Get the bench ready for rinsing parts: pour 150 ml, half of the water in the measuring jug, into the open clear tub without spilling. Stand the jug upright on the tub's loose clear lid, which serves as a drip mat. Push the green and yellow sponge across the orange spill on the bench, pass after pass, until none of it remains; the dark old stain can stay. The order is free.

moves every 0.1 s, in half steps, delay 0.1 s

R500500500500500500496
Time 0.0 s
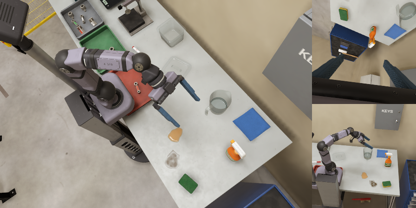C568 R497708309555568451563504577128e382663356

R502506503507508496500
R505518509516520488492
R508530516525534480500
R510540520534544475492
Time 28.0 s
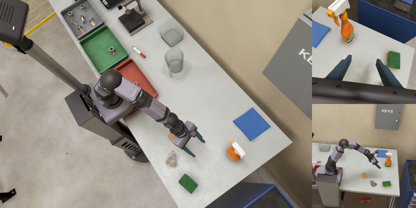C568 R506783280542584466437500422086e426673335

R462548404
R460544412499504498500
R463540420
R461540425
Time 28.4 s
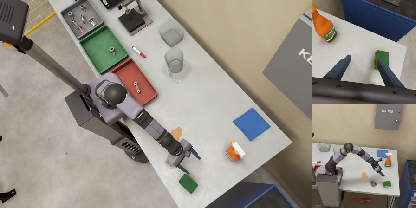C568 R498793260541584465435500424085e428679323

R460540431500502500503
R460536435
R465530446
R473524460
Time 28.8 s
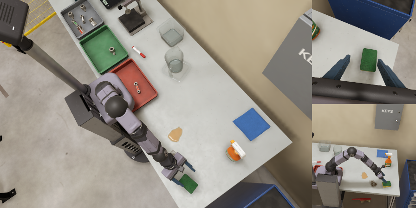C568 R489802244541584465434501425088e427687311

R486514478
R496504493
hold
hold
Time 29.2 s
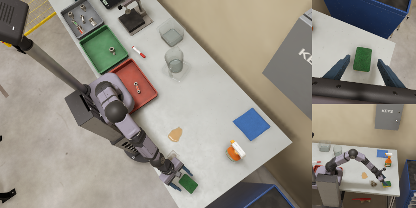C568 R487804242541584464434500425088e426689309

R505524497
R513546494498500501497
R516558492
R519552488
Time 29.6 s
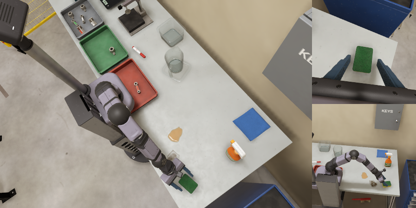C568 R488810241540584464434500425085e428692307

R516546488
R513538487499500498500
R509522492
hold
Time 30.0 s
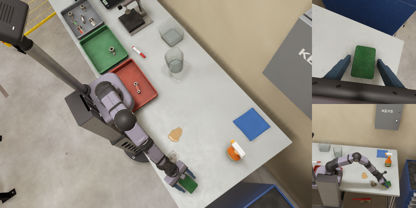C568 R491820238540584464434500425085e432701303

hold
R500500500500500500460
R500500500500500500460
R500500500500500500469
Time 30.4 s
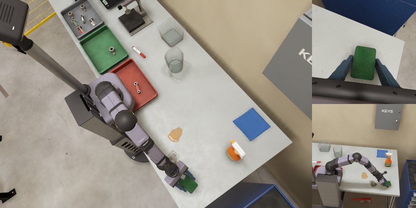C568 R492820238541584464434500425057e433702303

hold
hold
hold
hold
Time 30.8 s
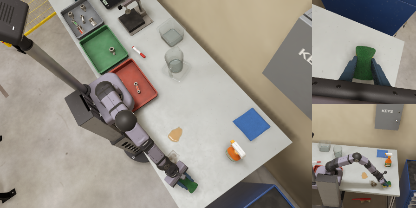C568 R492820238541584464434500425042e433702303

hold
R500500500
R500486500
R500472500
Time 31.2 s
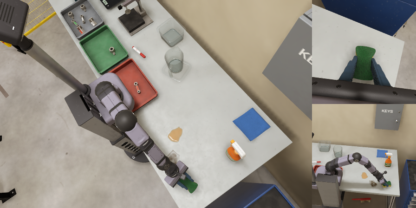C568 R492819238541584464434500425042e432701303

R500464500
R498468501
R500480500
hold
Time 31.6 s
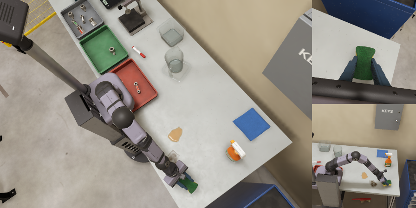C568 R492813238541584464434500425042e431697305

hold
hold
R502498518500506500500
R503498536500514500500
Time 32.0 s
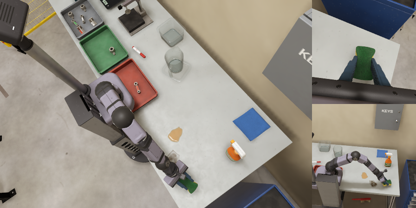C568 R492813239541584463433500425042e431697305

R501498544500516500500
R497500537501514502500
R498500527500510500500
R499500522500508500500
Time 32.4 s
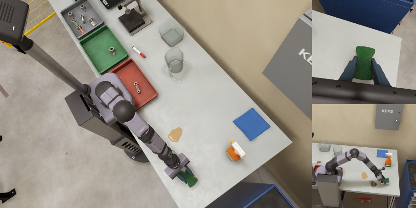C568 R492812247536584460426500433042e433693310

R502498522500508500500
R500500523500508500500
R500500523500508500500
R500500523502506499500
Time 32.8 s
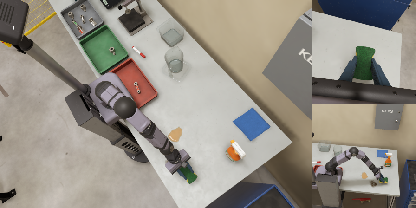C568 R492812252534584457422499437042e435691314

R501498521500508500500
R500500523500508500500
R501498537500512500500
R502496572500524500500
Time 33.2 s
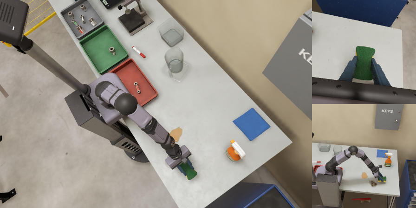C568 R492811256531584456418500442042e436690317

R502494599500536500500
R502494614500540500500
R502496614500540500500
R500496615500540500500
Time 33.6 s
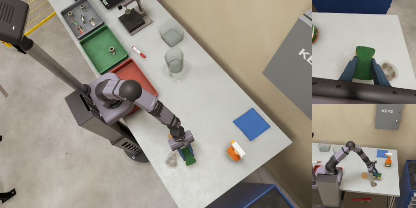C568 R493810280518584448405500468042e442686333

R500500610501540502500
R501508600503536501500
R500526580503528501500
R501548544500516500500
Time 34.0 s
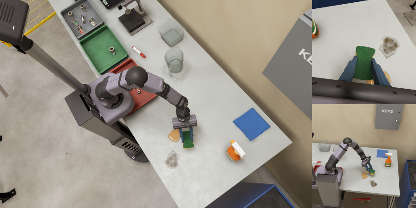C568 R493811300505584446400500492042e447687344

R494558520
R476542522
R456522536
R435510551
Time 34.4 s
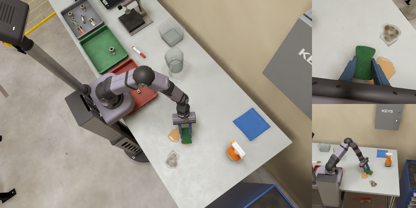C568 R490820306502583445400500497042e452693349

R424506560503500501500
R421506563
R419504547
R420504511
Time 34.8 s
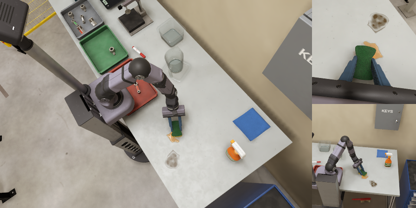C568 R475820318503583445400501496042e449689356

R438504472
R478504441
R517504428
R552504428
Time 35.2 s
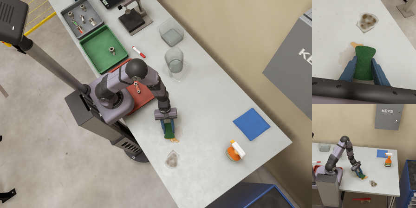C568 R466820312502584445400501496042e447686353

R573504436
R583502444
R579502468
R572502517
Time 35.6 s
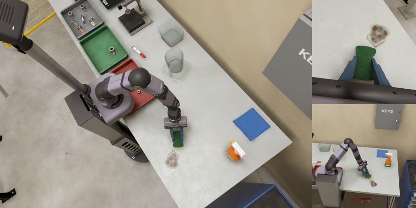C568 R480820299501584446400500497042e449690344

R546502559
R491502573
R446502568
R425502562
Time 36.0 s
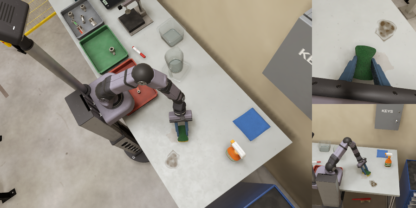C568 R484820310502584445400500497042e451692350

R421504551
R421504528
R433504494
R458504455
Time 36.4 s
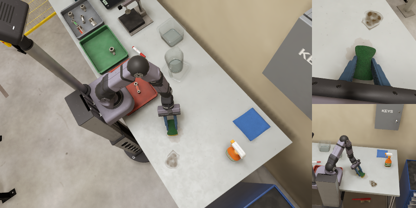C568 R468820319503583445400501496042e448687357

R496504432
R538502428
R569502432
R578502436
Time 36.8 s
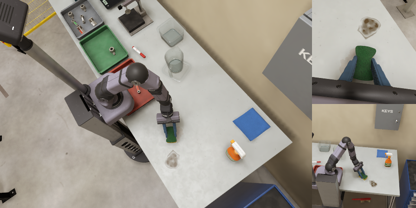C568 R470820306502584446400500497042e447687349

R570488443
R548454459500498500500
R526432463499492498500
R517438443499478498500
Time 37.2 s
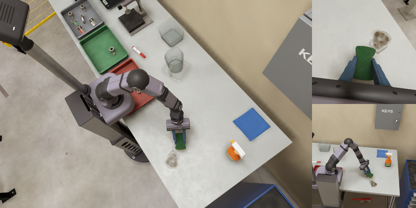C568 R483815296502584446400500496042e447688343

R513464414499466498500
R520486394500460500500
R519498390498456501500
R518500388497454499500
